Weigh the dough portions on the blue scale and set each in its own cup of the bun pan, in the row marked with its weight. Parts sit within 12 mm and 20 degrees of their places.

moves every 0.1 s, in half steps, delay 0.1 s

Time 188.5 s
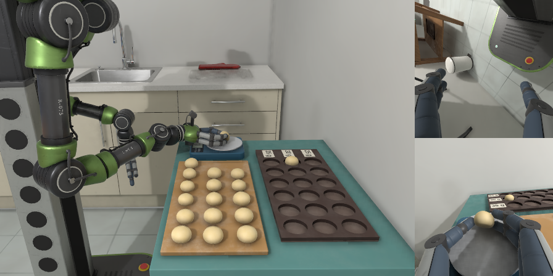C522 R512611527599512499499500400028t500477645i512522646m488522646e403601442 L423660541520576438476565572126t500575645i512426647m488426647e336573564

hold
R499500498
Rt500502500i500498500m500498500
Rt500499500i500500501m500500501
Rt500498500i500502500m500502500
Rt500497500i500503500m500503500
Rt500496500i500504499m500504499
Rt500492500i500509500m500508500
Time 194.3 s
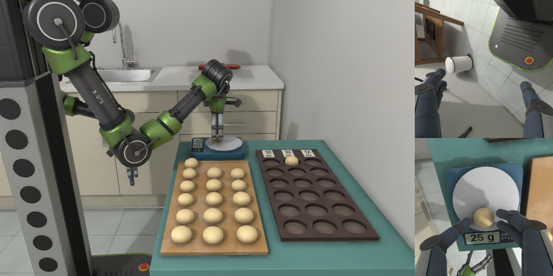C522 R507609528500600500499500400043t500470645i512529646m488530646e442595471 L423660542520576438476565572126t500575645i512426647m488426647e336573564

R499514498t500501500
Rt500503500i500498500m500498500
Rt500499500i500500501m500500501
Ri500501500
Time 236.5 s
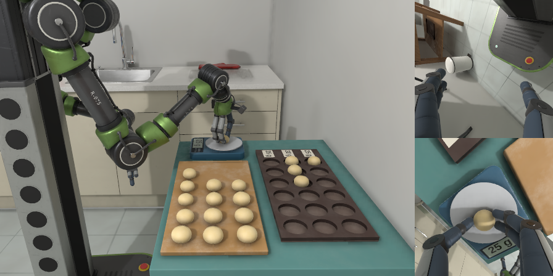C522 R513611526500600500449500414032t500475645i512523646m488525646e440596471 L423660541520576438476565572126t500575645i512426647m488426647e336573564

R500492497t500503499i500497499
R506482495500502500500t500504499i500496499m500496499
R523472484t500505499
R548468467500502500500i500495499m500495499
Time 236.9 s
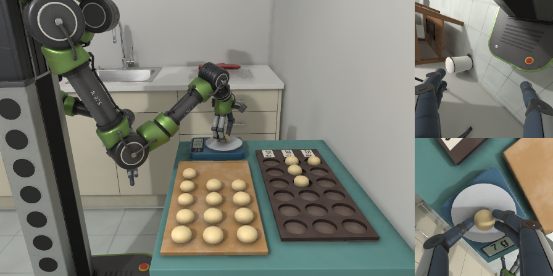C522 R514608525500600500448500414031t500475645i512522646m488524646e441596471 L423660541520576438476565572126t500575645i512426647m488426647e336573564

R574474449500504500500t500505499
R594484438t500505499
R603494430500504500500t500506499m500495499
R606498430500504500500
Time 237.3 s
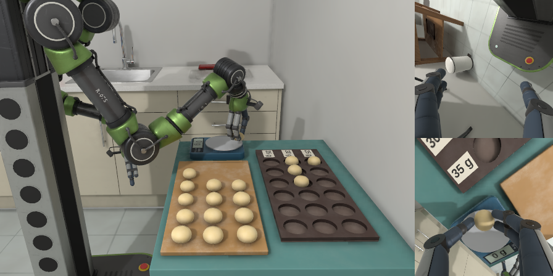C522 R530605515500600500447500415030t500476645i512522646m488524646e452592470 L423660541520576438476565572126t500575645i512426647m488426647e336573564

R606498427500504500500i500495499m500495499
R604498429500504500500t500507498i500494499m500494499
R604498429502504499500
R604498429500504497500t500508498i500494499m500493499
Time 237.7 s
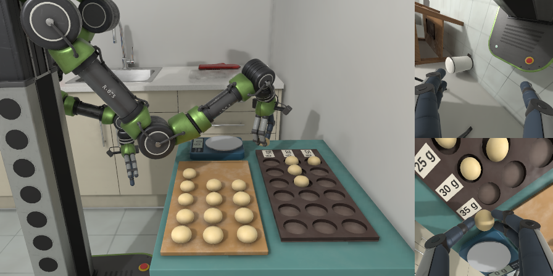C522 R550605502499600500444500417028t500477645i512521646m488523646e465585467 L423660541520576438476565572126t500575645i512426647m488426647e336573564

R603498430500504497500
R601496431499504498500i500494498
R595498436499504498500
R586502441499504498500
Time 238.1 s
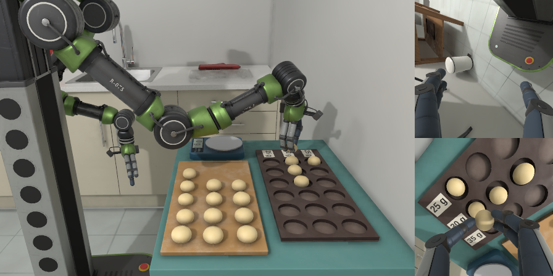C522 R569605490499600500442499418027t500478645i512521646m488522647e478575463 L423660541520576438476565572126t500575645i512426647m488426647e336573564

R573514450500504497500
R561526457
R547540469
R532548479
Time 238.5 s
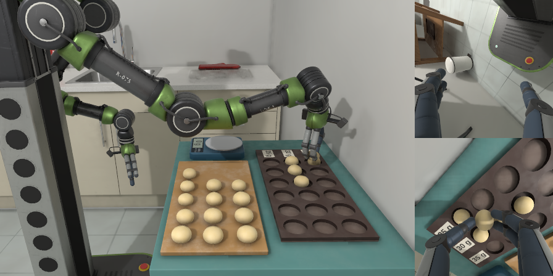C522 R580609482499600500441500419026t500478645i512520646m488522647e484568460 L423660541520576438476565572126t500575645i512426647m488426647e336573564

R517548489500502500500
R506538495
R502522496
hold
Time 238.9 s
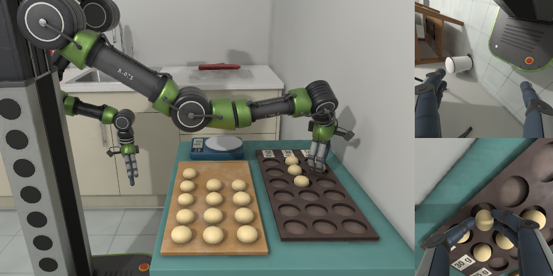C522 R584617480499600500440500420026t500478645i512520646m488522647e488564459 L423660541520576438476565572126t500575645i512426647m488426647e336573564

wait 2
R498498501
hold
Rt500503499i500497499m500497499
R497496500t500499500i500499500m500499500
R497494500t500498500i500502500m500502500
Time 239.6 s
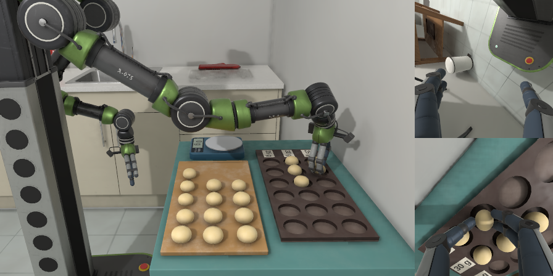C522 R584618480499600500440500420026t500478645i512520646m488522647e488564459 L423660541520576438476565572126t500575645i512426647m488426647e336573564

R497494500t500497500i500503500m500503500
R497486500t500497500i500504500m500504500
R496474498t500493500i500509500m500508500
R489460499t500489500i500513500m500512500
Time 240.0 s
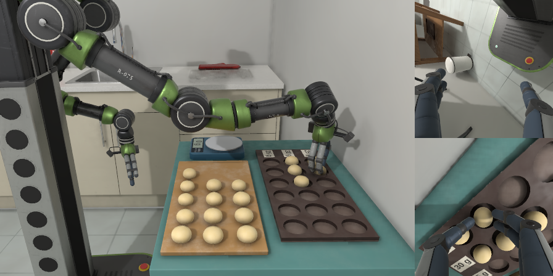C522 R584616480499600500440500420033t500474645i512524646m488525647e487564459 L423660541520576438476565572126t500575645i512426647m488426647e336573564

R477452498
R465452498499498498500t500493500i500507500
R452458498
R441470497500498500500
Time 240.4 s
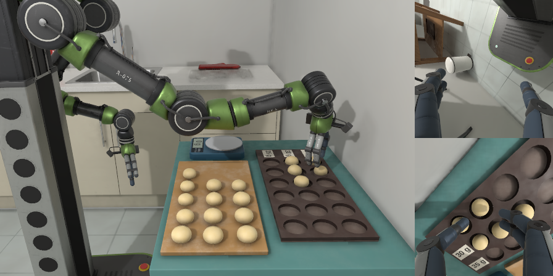C522 R580608480500600500441500419055t500464645i512535646m488536647e483569459 L423660541520576438476565572126t500575645i512426647m488426647e336573564

R429482496
R421490496501498502500
R415496495
R410498495498496501500
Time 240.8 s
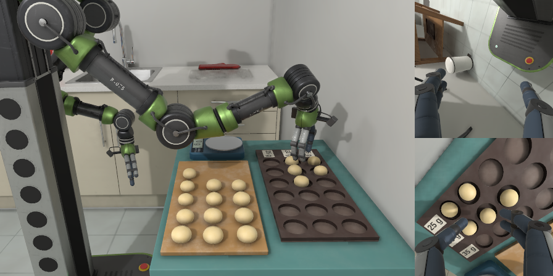C522 R567605479500600500442501419056t500463645i512536646m488536647e474579458 L423660541520576438476565572126t500575645i512426647m488426647e336573564

R404500494498496501500
R400498495
R394498495501496502500
R388500494
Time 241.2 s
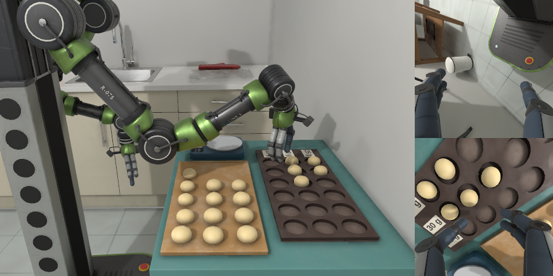C522 R552605478501600500443500418056t500463645i512536646m488536647e464586457 L423660541520576438476565572126t500575645i512426647m488426647e336573564

R383500494501496502500
R378500495500496503500
R377498496498496501500
R374500496498496501500
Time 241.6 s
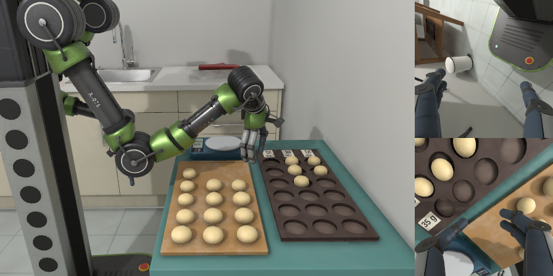C522 R531605477501600500445501417056t500463645i512536646m488536647e448595456 L423660541520576438476565572126t500575645i512426647m488426647e336573564

R373500494501496502500
R373500494501496502500
R376500494501496502500
R384502495498496501500
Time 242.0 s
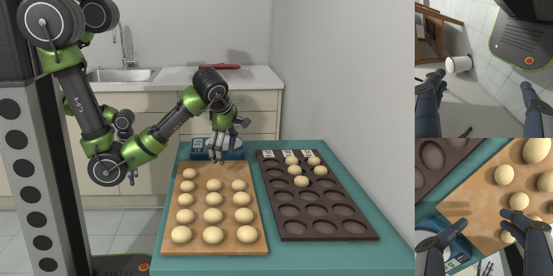C522 R505605476501600500447501415056t500463645i512536646m488536647e424601454 L423660541520576438476565572126t500575645i512426647m488426647e336573564

R397506495
R418510495500498503500
R443514498501498502500
R467514498
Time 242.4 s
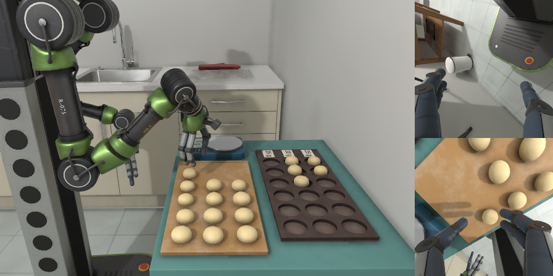C522 R489606475501600500449500414056t500463645i512536646m488536647e411602453 L423660541520576438476565572126t500575645i512426647m488426647e336573564

R484514500
R494510499
hold
hold
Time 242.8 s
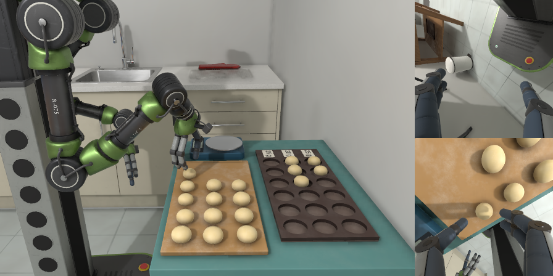C522 R484608475500600500449500414056t500463645i512536646m488536647e405602452 L423660541520576438476565572126t500575645i512426647m488426647e336573564

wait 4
R501500502
hold
hold
hold
R502514499t500504500i500496500m500496500
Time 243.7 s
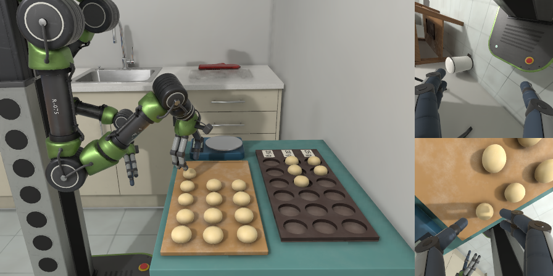C522 R484608475500600500449500414056t500463645i512536646m488536647e405602452 L423660541520576438476565572126t500575645i512426647m488426647e336573564

R502530499t500505500i500495500m500495500
R502540499m500495500
R500538500t500504500i500495500m500495500
R500530500t500504500i500496500m500495500
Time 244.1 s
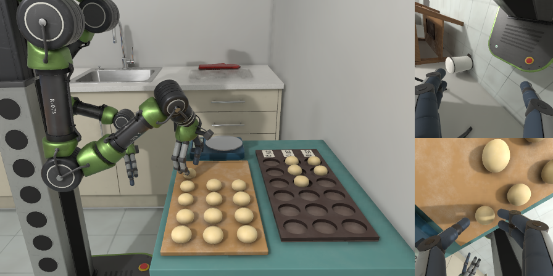C522 R485614475500600500449500414047t500467645i512531646m488531647e402602452 L423660541520576438476565572126t500575645i512426647m488426647e336573564

R500520500t500503500i500498500m500498500
Ri500498500m500498500
R499504498t500502500i500498500m500498500
Rt500505499i500495499m500495499
